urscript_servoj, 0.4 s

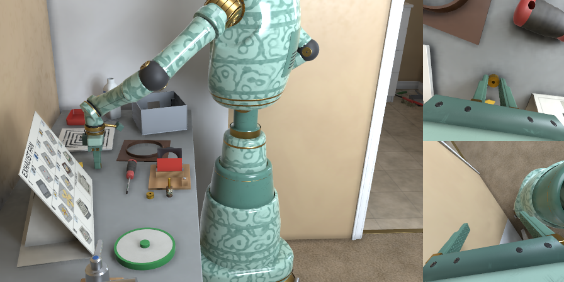R joints -49 1 -2 123 133 108 151, 12 -276 799, -29 -20 -94, -1 98 -21, 110. L joints 39 49 -64 64 86 -70 60, 428 428 797, 1 0 -100, -45 89 -1, 24. Torso joints 450. Base. Camera -426 1743 1579, 28 -87 -41, -95 -32 2
servoj([-0.8580, 0.0147, -0.0355, 2.1459, 2.3295, 1.8788, 2.6396]) # right
rq_move(0) # right
servoj([0.6830, 0.8564, -1.1212, 1.1250, 1.4944, -1.2288, 1.0450]) # left
rq_move(200) # left
set_torso([0.450])
set_base([0.000, 0.000, 0.0000])

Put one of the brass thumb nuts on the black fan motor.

servoj([-0.8571, 0.0150, -0.0355, 2.1455, 2.3293, 1.8801, 2.6389]) # right
servoj([0.7420, 0.9030, -1.1398, 1.4012, 1.5090, -1.4071, 1.3078]) # left
rq_move(226) # left
